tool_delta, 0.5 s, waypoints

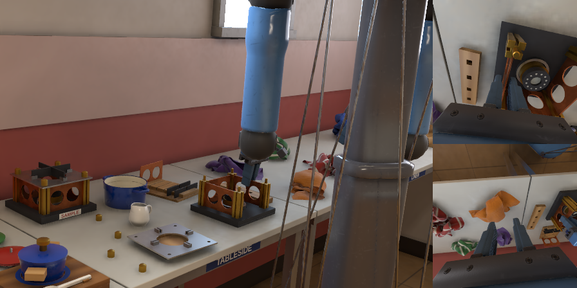R 455 384 1857, -35 91 23, -55 0 -84, 34. L 140 521 1747, -13 98 11, -65 0 -76, 16. Base. Camera 613, 2 23 97, 100 -7 0

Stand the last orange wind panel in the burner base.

R500500500500500500500 L482504468501500507500
